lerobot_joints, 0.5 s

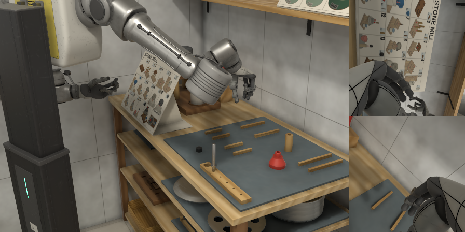R joints 4 62 -26 121 23 -66 59, 536 -423 985, 1 -1 -100, 98 -19 2, 39, tips 14 23 134, 25 78 136, 7 78 135, -11 44 71. L joints -39 16 -16 131 103 -36 40, 300 63 1029, 20 -85 49, -84 11 53, 29, tips 15 -28 134, 26 -73 135, 6 -74 135, -11 -44 71. Torso joints 885. Base. Camera -758 -1212 1520, 70 61 -37, 65 -76 -3
{"right_j1.pos": 4.0, "right_j2.pos": 61.7, "right_j3.pos": -26.0, "right_j4.pos": 121.4, "right_j5.pos": 23.0, "right_j6.pos": -66.4, "right_j7.pos": 58.9, "right_grip.pos": 37, "right_thumb_x.pos": 14.1, "right_thumb_y.pos": 23.3, "right_thumb_z.pos": 134.2, "right_index_x.pos": 25.3, "right_index_y.pos": 78.1, "right_index_z.pos": 135.8, "right_middle_x.pos": 6.8, "right_middle_y.pos": 78.3, "right_middle_z.pos": 135.3, "right_ring_x.pos": -10.8, "right_ring_y.pos": 43.5, "right_ring_z.pos": 71.5, "left_j1.pos": -39.5, "left_j2.pos": 15.7, "left_j3.pos": -16.5, "left_j4.pos": 131.3, "left_j5.pos": 102.8, "left_j6.pos": -36.5, "left_j7.pos": 40.2, "left_grip.pos": 28, "left_thumb_x.pos": 14.9, "left_thumb_y.pos": -28.4, "left_thumb_z.pos": 134.3, "left_index_x.pos": 25.7, "left_index_y.pos": -73.5, "left_index_z.pos": 135.2, "left_middle_x.pos": 6.5, "left_middle_y.pos": -73.5, "left_middle_z.pos": 135.5, "left_ring_x.pos": -11.0, "left_ring_y.pos": -43.6, "left_ring_z.pos": 70.9, "t1.pos": 885.4, "forward.pos": 0.0, "left.pos": 0.0, "turn_left.pos": 0.0}

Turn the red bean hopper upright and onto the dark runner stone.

{"right_j1.pos": -11.7, "right_j2.pos": 66.5, "right_j3.pos": -16.0, "right_j4.pos": 115.4, "right_j5.pos": 24.4, "right_j6.pos": -52.5, "right_j7.pos": 58.3, "right_grip.pos": 38, "right_thumb_x.pos": 13.6, "right_thumb_y.pos": 23.2, "right_thumb_z.pos": 134.2, "right_index_x.pos": 25.3, "right_index_y.pos": 78.3, "right_index_z.pos": 135.8, "right_middle_x.pos": 6.8, "right_middle_y.pos": 78.5, "right_middle_z.pos": 135.4, "right_ring_x.pos": -10.1, "right_ring_y.pos": 43.6, "right_ring_z.pos": 71.6, "left_j1.pos": -39.5, "left_j2.pos": 15.7, "left_j3.pos": -16.4, "left_j4.pos": 131.3, "left_j5.pos": 102.8, "left_j6.pos": -36.4, "left_j7.pos": 40.2, "left_grip.pos": 28, "left_thumb_x.pos": 14.6, "left_thumb_y.pos": -28.6, "left_thumb_z.pos": 133.8, "left_index_x.pos": 26.1, "left_index_y.pos": -73.4, "left_index_z.pos": 134.9, "left_middle_x.pos": 6.5, "left_middle_y.pos": -73.1, "left_middle_z.pos": 135.0, "left_ring_x.pos": -11.0, "left_ring_y.pos": -43.9, "left_ring_z.pos": 70.6, "t1.pos": 885.5, "forward.pos": 0.0, "left.pos": 0.0, "turn_left.pos": 0.0}
